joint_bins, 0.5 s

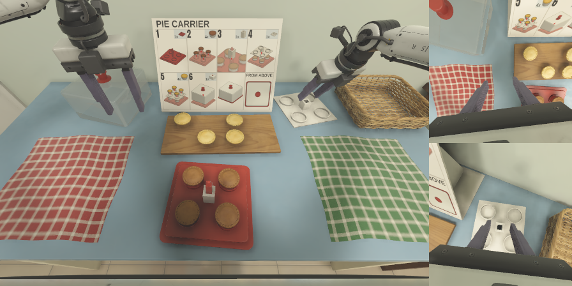R joints 96 39 -113 54 -74 55 -1, 691 -348 882, 38 9 -92, 24 -97 0, 55. L joints 101 42 -92 88 -82 95 -126, 512 234 979, 1 0 -100, 14 -99 1, 70. Torso joints 335. Base. Head 0 52. Camera 145 0 1297, 62 0 -79, 0 -100 0

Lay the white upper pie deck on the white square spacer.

118 126 128 124 127 119 127 104 128 128 128 128 128 128 128 139 128 128 128 128 128 128
